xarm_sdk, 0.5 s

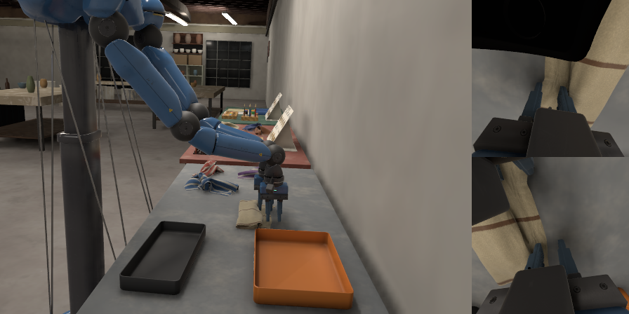R 601 -85 822, 4 0 -100, 100 0 4, 28. L 575 43 813, 0 0 -100, -100 0 0, 30. Base. Camera 523 -1439 1342, -4 97 -22, 100 5 4
right.set_servo_cartesian([601.1, -84.8, 822.0, 177.5, 0.1, 90.1])
right.set_gripper_position(256)
left.set_servo_cartesian([575.1, 43.2, 813.2, -179.8, 0.3, -90.0])
left.set_gripper_position(271)
base.move(0.0, 0.0, 0.0)

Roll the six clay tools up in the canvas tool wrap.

right.set_servo_cartesian([578.7, -88.3, 814.2, 180.1, -0.3, 90.0])
left.set_servo_cartesian([574.6, 43.5, 811.1, -179.7, 0.3, -90.0])
base.move(-0.1, 0.2, 0.0)
